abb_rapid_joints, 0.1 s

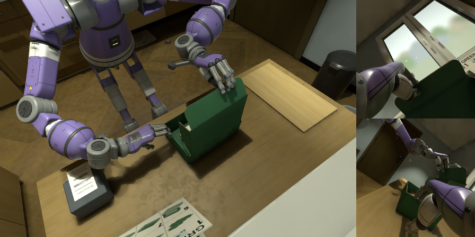R joints 71 42 -51 80 125 -60 -83, 515 -83 64, 4 54 -84, 5 84 54, 68, tips 15 6 124, 21 88 125, 4 88 125, -12 88 122. L joints 115 48 -103 122 -20 -73 104, 620 117 272, 84 -4 -54, -54 4 -84, 0, tips 15 -41 124, 22 -53 126, 3 -53 125, -12 -52 123. Torso joints 381. Base. Camera 927 -207 722, -54 28 -79, 57 82 -9
T_ROB_R: MoveAbsJ [71.2,41.9,-50.9,79.8,125.1,-59.6,-83.2], vmax, fine, tool0;
T_ROB_R: g_MoveTo 67.7;
T_ROB_R: Set_thumb [14.5,5.5,124.4];
T_ROB_R: Set_index [21.4,88.2,125.1];
T_ROB_R: Set_middle [4.3,88.2,125.1];
T_ROB_R: Set_ring [-12.5,88.4,121.6];
T_ROB_L: MoveAbsJ [114.8,48.5,-102.6,121.6,-19.8,-73.0,103.6], vmax, fine, tool0;
T_ROB_L: g_MoveTo 0.0;
T_ROB_L: Set_thumb [15.1,-40.9,123.6];
T_ROB_L: Set_index [22.1,-52.9,125.6];
T_ROB_L: Set_middle [3.5,-52.6,124.9];
T_ROB_L: Set_ring [-12.2,-52.5,122.6];
Set_torso [380.5];
Set_base [0.0,0.0,0.0];

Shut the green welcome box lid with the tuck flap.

T_ROB_R: MoveAbsJ [72.0,41.3,-52.8,79.1,122.5,-58.9,-81.6], vmax, fine, tool0;
T_ROB_R: g_MoveTo 52.8;
T_ROB_R: Set_thumb [14.6,5.7,124.5];
T_ROB_R: Set_index [20.6,79.3,125.2];
T_ROB_R: Set_middle [3.9,81.3,125.9];
T_ROB_R: Set_ring [-12.5,88.2,121.5];
T_ROB_L: MoveAbsJ [110.0,47.8,-104.9,120.7,-31.4,-76.4,108.2], vmax, fine, tool0;
T_ROB_L: Set_thumb [20.1,-77.8,102.6];
T_ROB_L: Set_index [19.1,-27.9,112.6];
T_ROB_L: Set_middle [5.0,-42.7,118.5];
T_ROB_L: Set_ring [-11.2,-42.5,117.6];
Set_torso [379.3];
Set_base [-0.1,-0.1,0.0];
